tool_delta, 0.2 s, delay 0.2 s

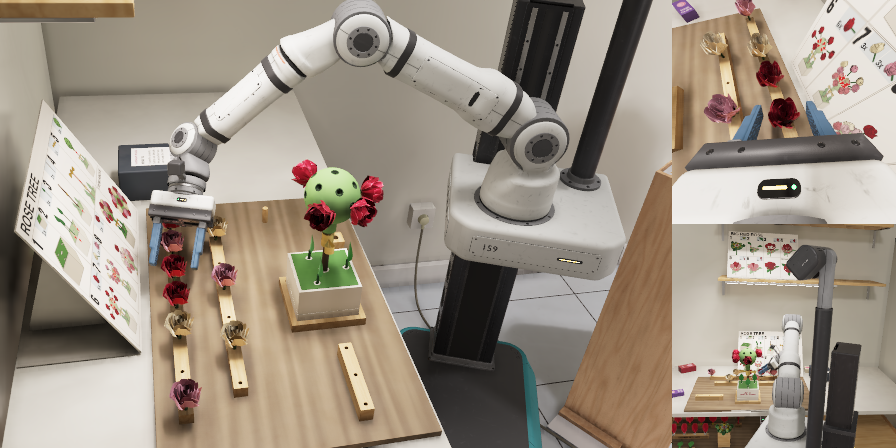R -224 796 998, -4 62 -79, -100 -4 3, 62. Base. Camera 870, 5 57 82, 100 -8 0

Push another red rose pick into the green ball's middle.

R499499503500500500500
